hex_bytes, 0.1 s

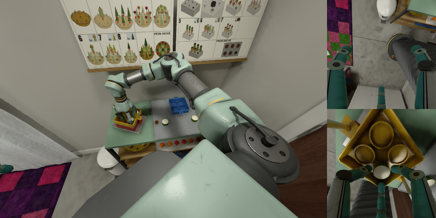R -209 540 408, 6 100 -6, 100 -5 1, 50, tips 0 -33 146, 28 17 146, -28 16 146. L -439 298 5, 0 100 0, 64 0 77, 142, tips 0 82 147, 71 -41 147, -71 -41 147. Base. Head -39 48. Camera 633, 0 75 67, 100 0 0

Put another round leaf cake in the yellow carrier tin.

7EC802795800800800A50800800800800800800800800800800800800800800800000800800800800800800800800800800800800800800
